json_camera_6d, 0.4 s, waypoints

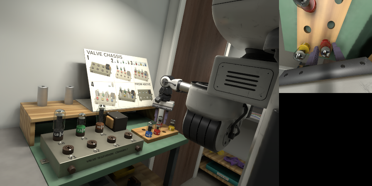R 116 155 998, -16 97 20, -93 -21 29, 41. Base. Camera 385, 16 -97 -20
{"arm": {"position": [0.116, 0.155, 0.998], "rotation": [-0.328, 0.142, -0.934, -0.931, -0.215, 0.295], "gripper": 0.041}, "base": [0.000, 0.000, 0.000]}

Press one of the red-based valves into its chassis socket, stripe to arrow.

{"arm": {"position": [0.116, 0.154, 0.998], "rotation": [-0.329, 0.143, -0.933, -0.931, -0.215, 0.295], "gripper": 0.001}, "base": [0.000, 0.000, 0.000]}
